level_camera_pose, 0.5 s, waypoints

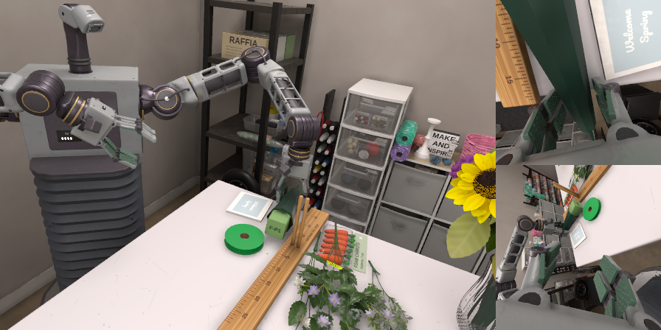R -232 358 746, 77 59 26, -58 81 -12, 70. L 183 557 883, 0 100 0, -93 0 36, 58. Camera 581, 4 46 89, 100 -9 0
R442589436577559526442581488070 L546639471500600500407500536058

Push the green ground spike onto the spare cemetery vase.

R442589436576559526442581487070 L546636471500600500407500536066
